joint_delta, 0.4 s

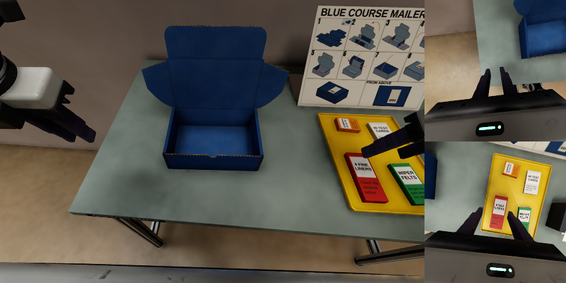R joints 125 89 -122 125 -96 79 -144, 395 -385 125, 26 2 -96, 1 -100 -1, 74. L joints 104 72 -87 135 91 -92 63, 375 272 191, 26 0 -97, 0 -100 0, 28. Torso joints 387. Base. Head 2 54. Camera 143 2 497, 59 2 -81, 3 -100 0

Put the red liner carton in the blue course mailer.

R474529488494467480474500 L500499500500500499502500 E500499
